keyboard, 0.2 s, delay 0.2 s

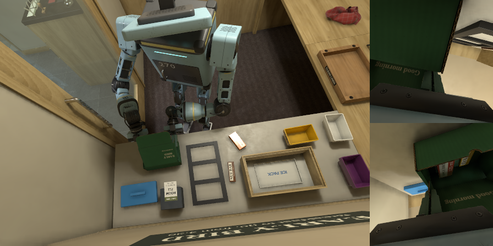R -389 1051 291, 8 70 -71, 99 0 11, 2. L -197 1070 317, 12 8 -99, 99 -1 12, 2. Base. Camera 1182, -12 91 39, 99 13 0

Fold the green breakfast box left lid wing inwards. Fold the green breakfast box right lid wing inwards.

R> d1 f1 w2 q1 x2 L> x2
